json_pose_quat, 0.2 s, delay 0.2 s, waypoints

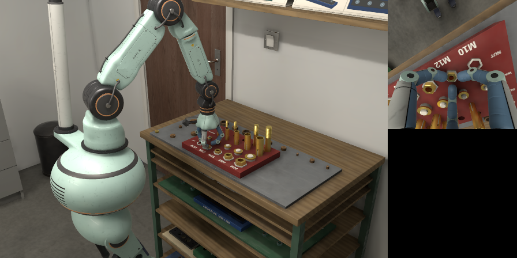R 380 -103 872, 1 0 -100, 86 51 1, 22, tips 0 -19 133, 17 9 133, -17 10 133. Base. Camera -628 -1214 1681, 58 69 -44, 76 -65 -3
{"arm": {"position": [0.380, -0.103, 0.872], "rotation": [0.003, 0.497, 0.868, 0.003], "gripper": 0.022, "thumb": [0.000, -0.019, 0.133], "index": [0.017, 0.009, 0.133], "middle": [-0.017, 0.010, 0.133]}, "base": [0.000, 0.000, 0.000]}

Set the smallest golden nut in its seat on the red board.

{"arm": {"position": [0.378, -0.082, 0.882], "rotation": [0.002, 0.497, 0.868, 0.003], "gripper": 0.026, "thumb": [0.000, -0.021, 0.132], "index": [0.018, 0.011, 0.133], "middle": [-0.018, 0.011, 0.133]}}
